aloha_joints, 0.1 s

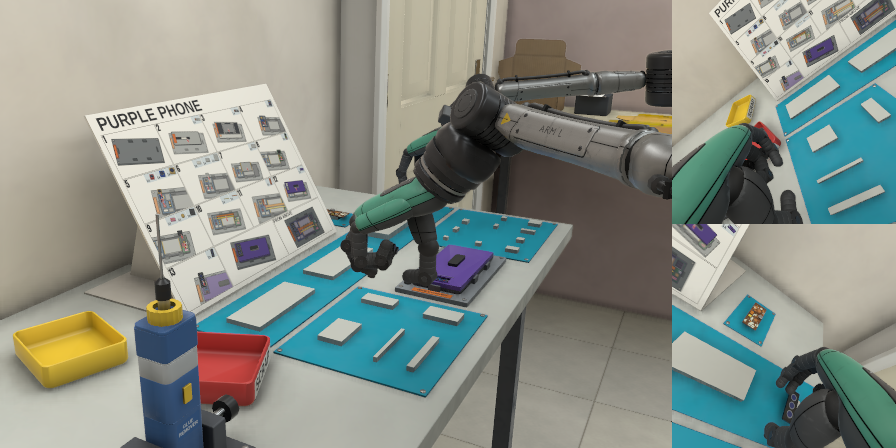R joints 92 40 -92 68 64 -55 43, 695 -253 907, 0 0 -100, 99 -10 0, 42, tips 15 19 124, 23 75 125, 6 76 125, -10 40 66, -21 39 60. L joints 98 78 -92 119 61 -65 53, 507 301 960, 0 0 -100, -100 -9 0, 17, tips 17 -24 107, 17 -69 108, 7 -43 74, -10 -41 66, -21 -39 60. Torso joints 243. Base. Camera 216 945 1263, 46 -83 -31, -87 -49 1
[1.705, 1.361, -1.600, 2.081, 1.059, -1.126, 0.931, 0.18, 0.017, -0.024, 0.107, 0.017, -0.069, 0.108, 0.007, -0.043, 0.074, -0.010, -0.041, 0.066, -0.021, -0.039, 0.060, 1.606, 0.696, -1.599, 1.187, 1.113, -0.953, 0.755, 0.43, 0.015, 0.019, 0.124, 0.023, 0.075, 0.125, 0.006, 0.076, 0.125, -0.010, 0.040, 0.066, -0.021, 0.039, 0.060, 0.243, 0.000, 0.000, 0.000]

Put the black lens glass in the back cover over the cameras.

[1.705, 1.361, -1.600, 2.081, 1.060, -1.126, 0.930, 0.18, 0.017, -0.024, 0.107, 0.017, -0.069, 0.108, 0.007, -0.043, 0.074, -0.010, -0.041, 0.065, -0.021, -0.039, 0.059, 1.579, 0.657, -1.573, 1.025, 1.165, -0.900, 0.629, 0.43, 0.015, 0.019, 0.124, 0.023, 0.075, 0.125, 0.006, 0.075, 0.125, -0.010, 0.040, 0.066, -0.021, 0.039, 0.060, 0.243, 0.000, 0.000, 0.000]
